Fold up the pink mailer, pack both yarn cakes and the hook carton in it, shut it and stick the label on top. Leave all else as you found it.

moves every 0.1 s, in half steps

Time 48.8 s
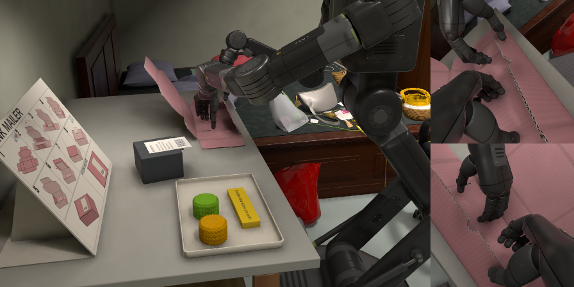C524 R500623631509600504413510452042t515518625i521575625m504576625r487576621l472578609e587602646 L494632601499600501514501401067t515494625i521412625m504411626r488411622l473410609e525572506

R459532493518510471500 Lm501493501
R462532495516508472500t499508499
R474522496510506481500
R489510498502502493500
R508498500494496510500t498513498 L503524497t499499500
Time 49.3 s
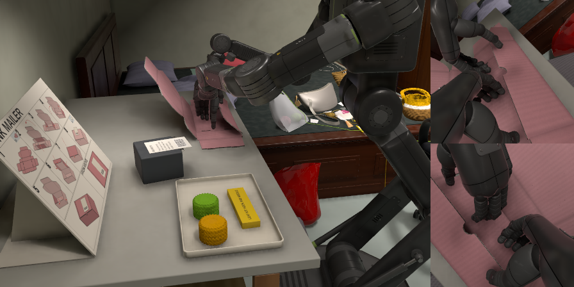C524 R495627631524596511413527458046t516515625i521575625m504576625r487576621l472578609e574599644 L494632601499600501514501401067t515494624i521412625m504411625r488411622l473410609e525572506

R521484501489492521500t497514498e554516503 Lm502494501
R532476503484490528500t498514498
R535472502483488531500
R540476505481486531500t500506499 Lm501494501
R542484504481486531500t500503499 Lt498498500
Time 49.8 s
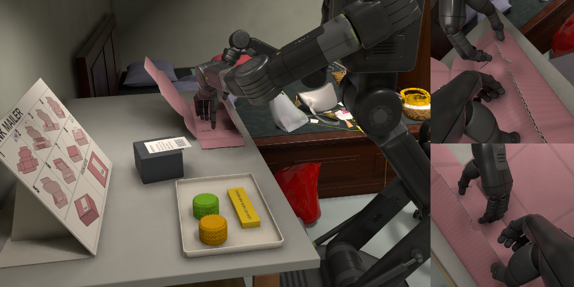C524 R502621631499600500415499448035t514526623i521575625m504576625r487576621l472578609e590603646 L494632601499600501514501401067t516495624i521412625m504412625r488411622l473410609e525572506

R545488506478484530500t500501500
R544492504478484530500t500499500
R545500506478486528500t501498501e577510478 Lt497498501
R545512506479488525500t501497501
R545518508481488523500t501496501 Li500499500
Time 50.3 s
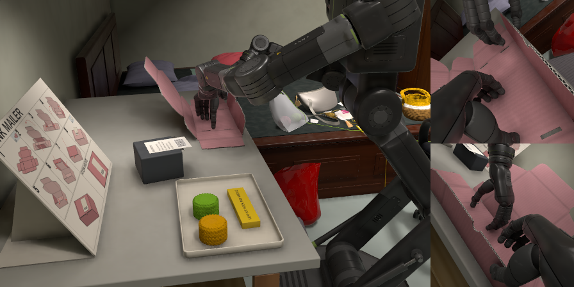C524 R513621632476595481425470441038t515523624i521575625m504576625r487576621l472578609e610605642 L494632601500600500514501401068t515495625i521412625m504411625r488411622l473410609e525572506

R543518508482490521500t500496500 Lt498498500m500494501
R528512506487494515500t500496500
Lm500495502
R498500499 Lm500496502
hold
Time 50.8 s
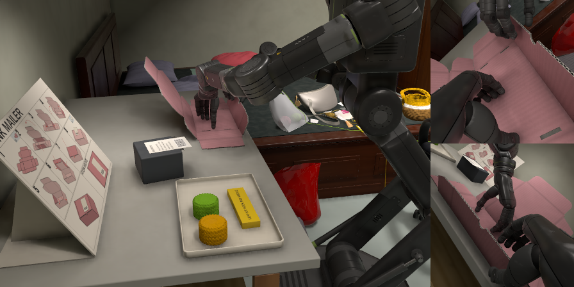C524 R518622633468591473430459441042t515519624i521575625m504576625r487576621l472578609e618605638 L494632601499600501514501401069t514495625i521412625m504411625r488411622l473410609e525572506

Lt499497500
R498494499
R498486499 Lm501497501
R493488512504506493500t500501500r500497500l500497500
R486504536509518486500t501507499i500497500m500499500
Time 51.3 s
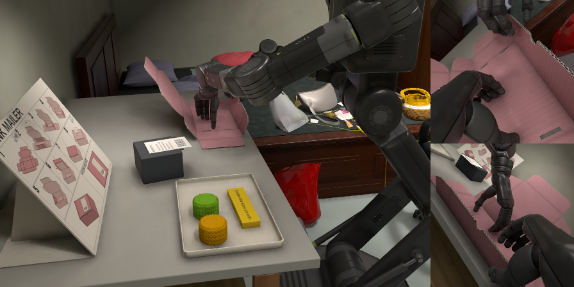C524 R517621634470592476428462442041t515519624i521575625m504576625r487574621l472576609e617605639 L494632601499600501514501401069t514495624i521412625m504410625r488411622l473410609e525572506

R480518556513526478500t500502500i500499500r500498500l500499500 Lt500497500
R478524565515530476500t500504500i500498500l500499500 Lm500498501
R477526567515532476500t501512498i500494499m500496500 Lt500496500
R477526567515532478500t500499500i500500501m500500501e471496515 Lm500498501
R465514553514524480500i500501501m500499501e455496519
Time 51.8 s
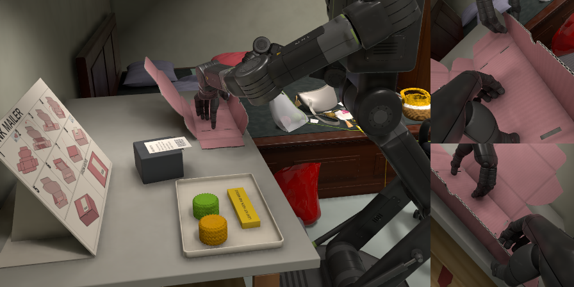C524 R513627651485599492410483460031t515527623i521572625m504573625r487573621l473575609e612603645 L494632601499600501514501401069t515495624i521412625m504411625r488411622l473410609e525572506

R444494532510512483500e434492526
R425484505509504486500m500499500e414490527 Lm500499501
R411482482509502486500
R421486455508500482500 Lt500495501
R441482434509500479500t500501500 Lm500500501
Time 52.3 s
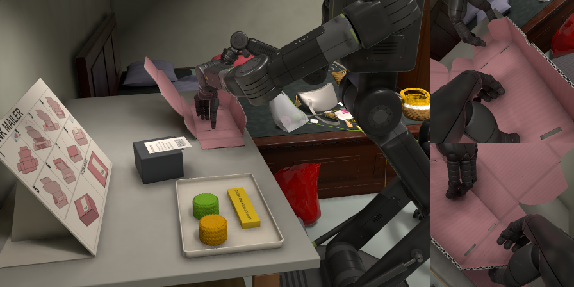C524 R497624649500600500407500463038t515520624i521573626m504573626r487573621l473575609e592601650 L494632602500600501514501401069t515495624i521412625m504411625r488411622l473410609e525572506

R473484420509500477500
R502488415509500477500t500502500
R525498424509500479500
R537510442506500484500t501502500 Lt500494501
R543518457504500489500 Lt500494500
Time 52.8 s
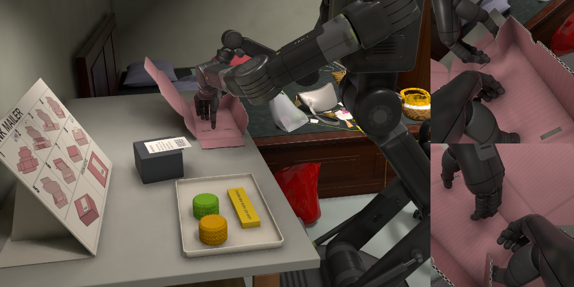C524 R500623632516598507409517463036t514521624i521573626m504573626r487573621l473575609e583601647 L494632602500600501514501401069t515495625i521411625m504411625r488411622l473410609e525572507

R546520462504500491500t502501500e531516482
R538516470502500493500 Lt500494500m500501502
R519508483501500496500 Lt500493500
R501486494 Li500501500
R485454497t501499501
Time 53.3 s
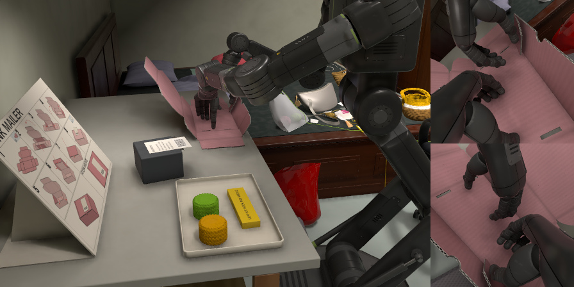C524 R506625627520598508409522464035t515522624i521573626m504573626r487573621l473575609e587603644 L494632602499600501514501401069t515495624i521412625m504411626r488411622l473410609e525572506

R477428497
R474418496
R472432513494504499500t500502499i500497499m500499499r500496500l500496500 Lt501492501m500502501
R469460542483512498500t500508498i500495499m500497499
R469484569472520496500t499503500i500497500m500497500r500499500l500499500
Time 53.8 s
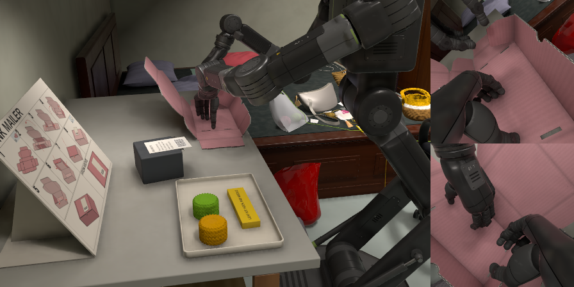C524 R500609632521598500408520467029t516526624i521569625m504571625r487570621l473572609e576599647 L494632601500600501514501401069t515495625i521412625m504411626r488411622l473410609e525572506

R469492577468524495500t500503500i500499500m500499500r500499500l500499500
R468494580468524495500t500510498i500495499m500497499
R467494578468524497500t500499500i500499500m500499500e476484510 Lt501492500
R467494578468524497500e474482510 Lt501491500
R469494575470524497500i500502501e472478513
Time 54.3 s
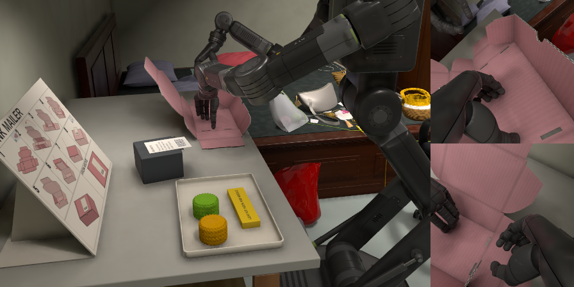C524 R492608651521593468403515481027t515527624i521568625m504569625r487569621l473571609e571595650 L494632602499600501513501401069t515495624i521412625m504411625r488411622l473410609e525572506

R459506561472522494500
R442526534475522490500
R427544513477522483500 Lm500503500
R420552503479522482500 Lt501490500
R420552503481522482500
